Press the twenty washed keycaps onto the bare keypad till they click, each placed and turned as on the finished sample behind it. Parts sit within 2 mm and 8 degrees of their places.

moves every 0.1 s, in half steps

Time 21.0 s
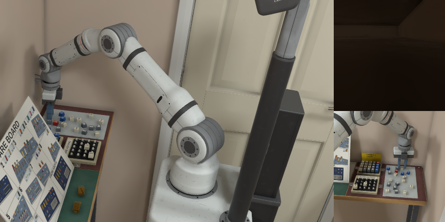C531 R413747617500600499491501600024e476639572

hold
hold
hold
hold
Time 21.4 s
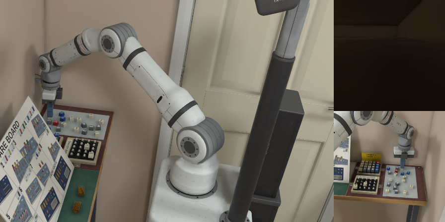C531 R413747618500600500491500600000e476639571

hold
hold
R501522496498500499524
hold
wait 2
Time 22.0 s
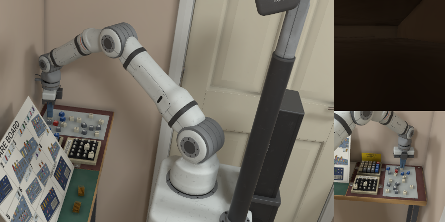C531 R413747618499600500491499600006e476639571

hold
hold
hold
R499522502
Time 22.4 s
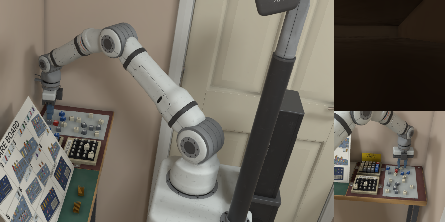C531 R413747617500600499491501600025e476639571

R499516502
R499506502
R499496504
R499488504
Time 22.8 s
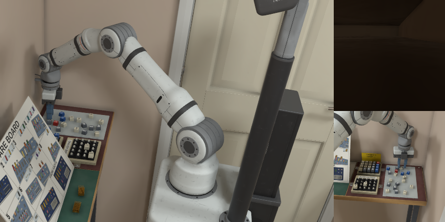C531 R413747617500600499491501600024e477638571

R501486502
hold
R500498500
hold
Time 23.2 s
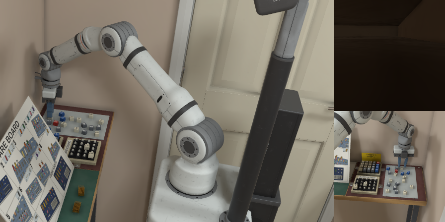C531 R413745618500600499491501600024e477637571

hold
hold
R500512500
R500522500
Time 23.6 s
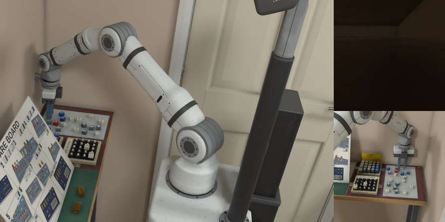C531 R413747617500600500491500600024e477638571

R500522500
R500516500
R500508500
hold
